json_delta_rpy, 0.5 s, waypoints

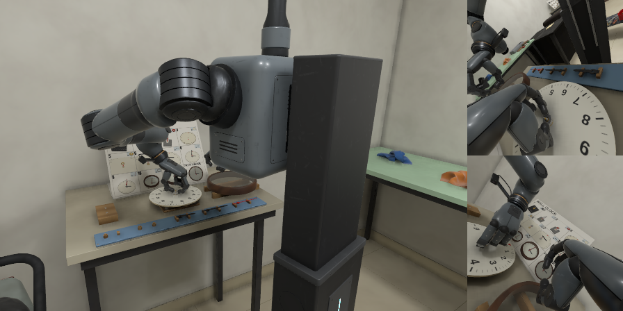R 490 -178 108, 41 12 -91, 87 25 42, 8, tips 17 29 108, 25 63 108, 6 44 75, -13 40 66. L 508 -6 38, 1 0 -100, 69 73 1, 5, tips 17 -31 108, 25 -60 110, 6 -44 64, -13 -42 56. Base. Camera -387 534 483, 70 -66 -27, -68 -73 1

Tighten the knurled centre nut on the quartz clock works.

{"right": {"position": {"x": -0.2, "y": 0.1, "z": 0.1}, "thumb": {"thumb_x": 0.0, "thumb_y": -0.3, "thumb_z": -0.7}, "index": {"index_x": 0.4, "index_y": 0.1, "index_z": 0.1}, "middle": {"middle_x": 0.0, "middle_y": 0.0, "middle_z": 0.1}, "ring": {"ring_x": -0.1, "ring_y": 0.0, "ring_z": 0.1}}, "left": {"position": {"x": -6.6, "y": 2.5, "z": 0.3}, "rotation": {"roll": 0.2, "pitch": 0.5, "yaw": -67.9}, "grip": 0.00, "thumb": {"thumb_x": 1.7, "thumb_y": -6.8, "thumb_z": -2.8}, "index": {"index_x": -0.5, "index_y": 7.8, "index_z": -3.8}, "middle": {"middle_x": 0.0, "middle_y": 0.5, "middle_z": 0.3}, "ring": {"ring_x": 0.2, "ring_y": 0.4, "ring_z": 0.7}}}
